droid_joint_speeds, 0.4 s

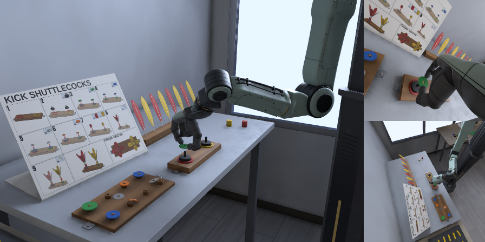R joints -81 -1 109 -40 -98 65, 273 377 906, 5 -6 -100, 99 9 5, 17, tips 23 31 129, 23 80 131, 8 53 78, -13 50 69. Torso joints 752. Base. Camera -632 946 1344, 81 -49 -31, -52 -85 1

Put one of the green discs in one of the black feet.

[-0.03, -0.01, -0.14, -0.04, 0.09, 0.10, 0.99, 0.000, 0.000, 0.000, 0.000, 0.000, 0.000, 0.000, 0.000, 0.000, 0.000, 0.000, 0.000, 0.000, 0.000, 0.000, 0.000]
